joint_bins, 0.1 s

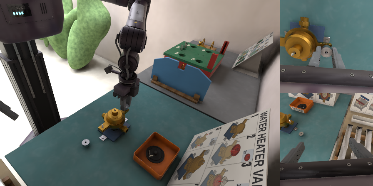R joints -22 128 -44 144 39 -18 -102, 385 -270 194, 74 30 -60, 42 -91 5, 110. L joints 84 29 -101 89 -76 -5 153, 492 118 89, 0 -1 -100, -7 100 -1, 25. Torso joints 742. Base. Camera 799 -279 548, -42 68 -61, 80 59 11

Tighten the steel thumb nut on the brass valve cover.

128 128 128 128 128 128 128 255 128 128 128 128 128 128 128 0 128 128 128 128
